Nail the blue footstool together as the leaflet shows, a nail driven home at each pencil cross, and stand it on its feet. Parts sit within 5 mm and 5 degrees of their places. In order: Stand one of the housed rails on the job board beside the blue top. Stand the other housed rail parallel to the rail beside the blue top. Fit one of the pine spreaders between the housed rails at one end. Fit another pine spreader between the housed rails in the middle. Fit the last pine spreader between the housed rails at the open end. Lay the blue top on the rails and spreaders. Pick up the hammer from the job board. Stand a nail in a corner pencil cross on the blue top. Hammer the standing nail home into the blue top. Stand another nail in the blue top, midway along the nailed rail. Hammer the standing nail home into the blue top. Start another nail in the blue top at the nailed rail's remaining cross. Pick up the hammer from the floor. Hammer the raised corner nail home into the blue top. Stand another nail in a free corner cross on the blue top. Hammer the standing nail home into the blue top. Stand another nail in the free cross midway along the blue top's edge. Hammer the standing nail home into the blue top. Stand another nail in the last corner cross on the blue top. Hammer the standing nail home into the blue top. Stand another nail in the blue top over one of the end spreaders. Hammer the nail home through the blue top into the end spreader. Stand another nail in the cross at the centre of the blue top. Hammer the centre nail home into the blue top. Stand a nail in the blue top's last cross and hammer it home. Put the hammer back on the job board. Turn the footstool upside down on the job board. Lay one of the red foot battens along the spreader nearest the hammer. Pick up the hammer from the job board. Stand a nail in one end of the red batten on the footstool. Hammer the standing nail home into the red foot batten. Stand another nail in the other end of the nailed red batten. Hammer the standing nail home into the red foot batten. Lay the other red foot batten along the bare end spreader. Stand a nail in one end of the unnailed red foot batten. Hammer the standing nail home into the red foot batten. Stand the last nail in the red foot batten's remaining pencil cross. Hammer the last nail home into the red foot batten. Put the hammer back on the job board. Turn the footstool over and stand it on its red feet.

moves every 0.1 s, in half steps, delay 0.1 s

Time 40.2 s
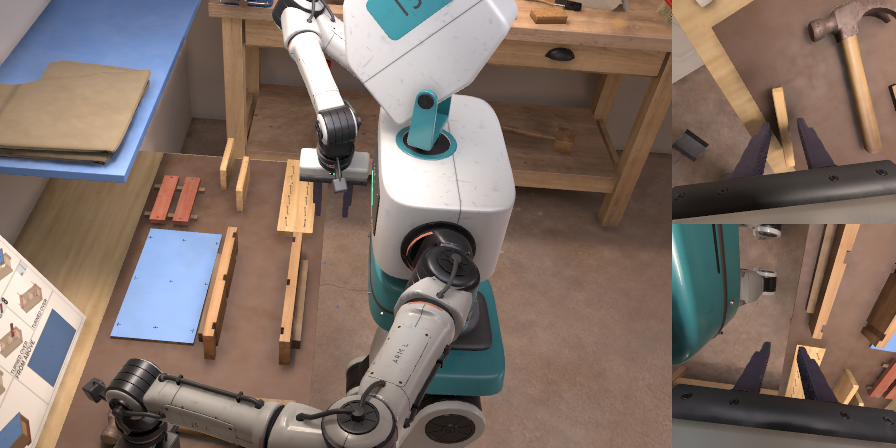C542 R514749535502597526400501505044e493664587 L448772390500600500537500593043e518693367

hold
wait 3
L500500500500500500460
L500500500500500500460
L500500500500500500460
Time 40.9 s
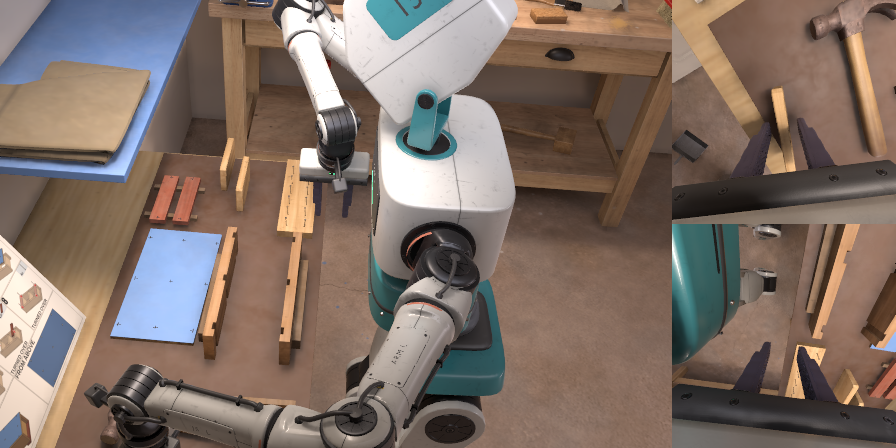C542 R514749535502597526400501505044e493664587 L448773390500600500537500593043e518693367

hold
hold
L500500500500500500479
hold
